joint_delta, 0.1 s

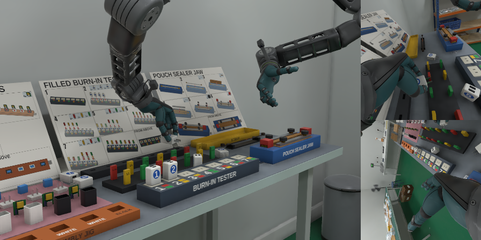R joints -53 16 -16 126 63 -88 18, -13 -20 257, -84 54 2, 38 62 -68, 96, tips 15 -12 123, 21 106 124, 4 106 125, -13 107 122. L joints 25 50 -74 94 95 -49 -59, 274 146 93, -35 -4 -93, -7 100 -2, 14, tips 15 -27 123, 15 -68 124, 6 -44 63, -10 -42 56. Torso joints 594. Base. Camera -470 1259 391, 53 -83 -18, -84 -54 0

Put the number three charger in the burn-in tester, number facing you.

Rt500500500i500500500m500500500r500500500 L453571501585443597462487t505459480i507541479m500500500r500500500 B500500500
